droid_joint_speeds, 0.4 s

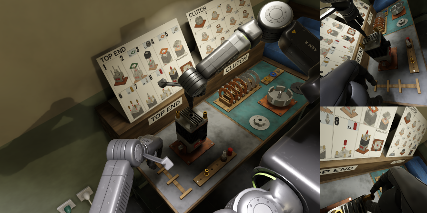R joints 112 7 -114 96 83 -93 134, 461 -34 1083, -1 0 -100, 66 -75 0, 7, tips 15 32 124, 15 63 126, 6 45 63, -10 43 56, -22 42 51. L joints 103 81 -101 129 102 -54 -15, 339 238 1092, 0 0 -100, -50 87 0, 13, tips 15 -27 124, 15 -67 126, 7 -43 74, -10 -40 66, -21 -39 60. Torso joints 393. Base. Camera -42 435 1787, 58 -37 -72, -62 -78 -10

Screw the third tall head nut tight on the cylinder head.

[0.07, 0.63, -0.09, 0.53, -0.63, 1.18, -1.68, 0.90, 0.000, -0.002, 0.000, 0.000, 0.000, 0.000, 0.000, -0.004, 0.013, 0.000, -0.007, 0.011, -0.002, 0.000, 0.008, 0.00, 0.01, 0.00, 0.00, 0.01, 0.00, -0.01, 0.87, 0.000, 0.000, 0.000, 0.000, 0.000, 0.000, 0.000, 0.000, 0.000, 0.000, 0.000, 0.000, 0.000, 0.000, 0.000, -0.001, 0.000, 0.000, 0.000]
